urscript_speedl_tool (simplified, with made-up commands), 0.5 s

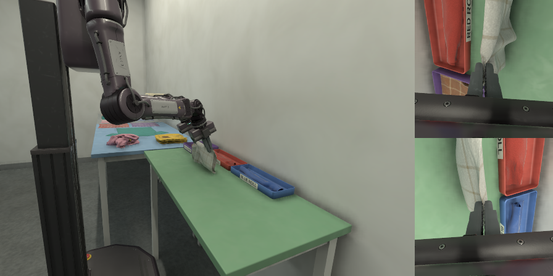R 20 254 951, 38 91 18, 82 -42 38, 2. L -56 253 1118, 38 91 17, -82 42 -38, 3. Base. Camera 365, 1 21 98, 100 -3 0

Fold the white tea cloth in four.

right: speedl(in_tool([0.002, -0.061, 0.001, -0.10, 0.01, 0.00]), a=5)
right: rq_move(251)
left: speedl(in_tool([0.000, 0.060, 0.000, 0.10, 0.00, 0.00]), a=5)
left: rq_move(251)
set_base([0.000, 0.000, 0.000])
